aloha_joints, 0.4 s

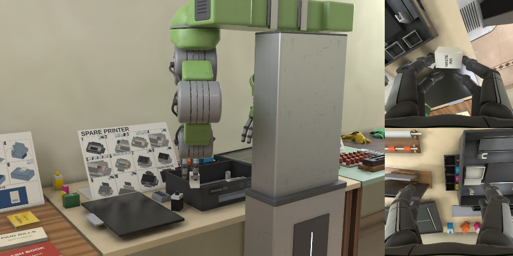R joints 29 -9 86 37 117 151 -1, 466 -408 213, 0 0 -100, 0 100 0, 126, tips 18 -74 147, 18 74 147, -18 74 147, -18 -74 147. L joints -31 -60 93 77 56 -143 58, 319 56 159, 0 0 -100, -88 48 0, 45, tips 19 30 147, 18 -32 147, -18 -18 144, -18 17 144. Torso joints 739. Base. Camera -845 832 567, 82 -55 -17, -56 -83 0
[-0.535, -1.039, 1.623, 1.341, 0.978, -2.495, 1.018, 0.36, 0.019, 0.030, 0.147, 0.018, -0.032, 0.147, -0.018, -0.018, 0.144, -0.018, 0.017, 0.144, 0.498, -0.163, 1.500, 0.650, 2.048, 2.633, -0.020, 1.00, 0.018, -0.074, 0.147, 0.018, 0.074, 0.147, -0.018, 0.074, 0.147, -0.018, -0.074, 0.147, 0.739, 0.000, 0.000, 0.000]

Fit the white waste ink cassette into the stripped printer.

[-0.556, -0.930, 1.577, 1.303, 1.009, -2.537, 0.753, 0.24, 0.019, 0.025, 0.146, 0.018, -0.024, 0.146, -0.018, -0.025, 0.146, -0.018, 0.024, 0.146, 0.499, -0.164, 1.501, 0.650, 2.048, 2.633, -0.020, 1.00, 0.018, -0.074, 0.147, 0.018, 0.074, 0.147, -0.018, 0.074, 0.147, -0.018, -0.074, 0.147, 0.739, 0.000, 0.000, 0.000]
